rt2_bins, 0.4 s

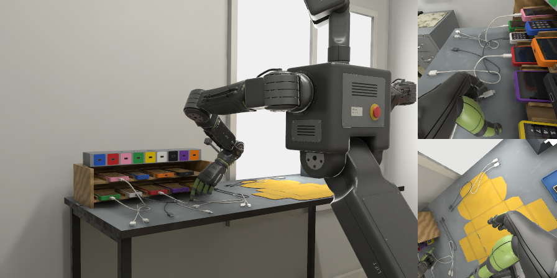R 470 -419 270, -4 91 -42, 55 -33 -77, 96, tips 15 -12 123, 21 106 124, 4 106 125, -13 107 122, -28 104 102. L 523 154 24, 46 9 -88, 40 -91 11, 48, tips 15 -4 125, 15 -90 126, 6 -44 74, -10 -40 66, -21 -39 60. Base. Camera -733 999 303, 81 -58 -5, -58 -82 1

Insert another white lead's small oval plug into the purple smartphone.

0 128 128 128 128 128 128 0 128 128 128 128 128 128 128 128 128 128 128 128 128 128 128 125 136 126 128 128 128 127 128 128 128 128 128 128 128 128 128 128 128 128 128 128 128 128 128 128
